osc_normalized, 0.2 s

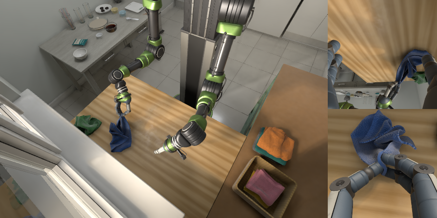R 567 -158 934, 61 13 -78, 21 -98 0, 0, tips 0 -6 142, 12 7 145, -12 7 144. L 590 205 1011, -15 -38 -91, 94 -35 -1, 126, tips 0 73 146, 12 -71 147, -12 -71 147. Base. Camera 820 407 1833, -40 -35 -85, -57 82 -7

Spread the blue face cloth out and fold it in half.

[-0.085, 0.048, 0.064, 0.004, -0.037, 0.037, 1.00, 0.000, 0.000, 0.000, 0.000, 0.000, 0.000, 0.000, 0.000, 0.000, 0.000, 0.000, 0.000, 0.000, 0.000, 0.000, -1.00, 0.000, 0.000, 0.000, 0.000, 0.000, 0.000, 0.000, 0.000, 0.000, 0.000, 0.000, 0.000]
